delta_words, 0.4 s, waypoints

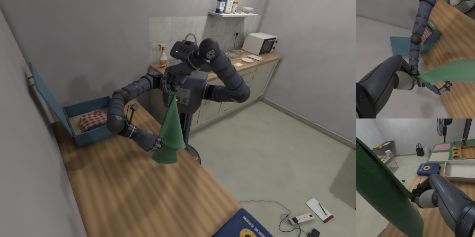R -29 579 560, 57 62 53, 68 0 -73, 0, tips 14 42 124, 22 51 126, 2 50 125, -13 47 121, -27 49 110. L 1 353 619, -30 86 -42, 71 -10 -69, 0, tips 16 -44 123, 22 -53 126, 3 -45 125, -13 -47 122, -28 -49 109. Base. Camera 1690, 5 62 78, 100 -9 0

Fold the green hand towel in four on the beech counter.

R left 22 up 3 near 13 tipnear 2 cw 7 tipleft 2 open 1t507543473i496474486m502488493r500501500l500501500 L right 4 down 2 near 5 tipaway 1 ccw 9 tipleft 1t506461475i496529485m502510492r500500500l500500500 B500500500
